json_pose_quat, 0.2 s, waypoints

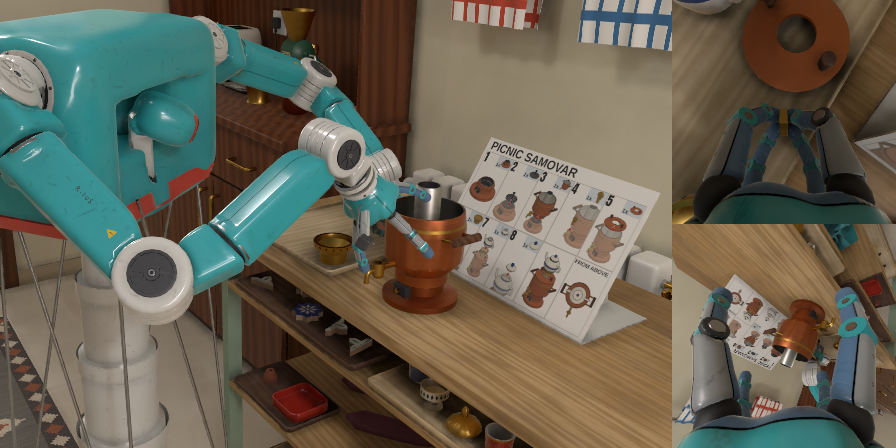R 509 8 248, 31 60 -74, -82 56 11, 126, tips 0 -73 123, 72 0 123, 0 72 123, -72 0 123. L 392 508 48, 2 56 -83, 73 56 39, 9, tips 0 11 122, 12 0 121, 0 -11 122, -12 0 122. Base. Camera 734 -1048 675, -27 89 -36, 95 30 4
{"right": {"position": [0.509, 0.008, 0.248], "rotation": [0.292, -0.416, 0.834, 0.214], "gripper": 0.126, "thumb": [0.000, -0.073, 0.123], "index": [0.072, 0.000, 0.123], "middle": [0.000, 0.072, 0.123], "ring": [-0.072, 0.000, 0.123]}, "left": {"position": [0.392, 0.508, 0.048], "rotation": [0.111, -0.383, -0.876, -0.273], "gripper": 0.009, "thumb": [0.000, 0.011, 0.122], "index": [0.012, 0.000, 0.121], "middle": [0.000, -0.011, 0.122], "ring": [-0.012, 0.000, 0.122]}, "base": [0.000, 0.000, 0.000]}

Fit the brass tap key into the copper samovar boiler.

{"right": {"position": [0.508, 0.008, 0.247], "rotation": [0.293, -0.419, 0.833, 0.214]}, "left": {"position": [0.393, 0.508, 0.070], "gripper": 0.000, "thumb": [0.000, 0.003, 0.117], "index": [0.001, 0.000, 0.115], "middle": [0.000, 0.002, 0.115], "ring": [0.000, 0.000, 0.116]}}
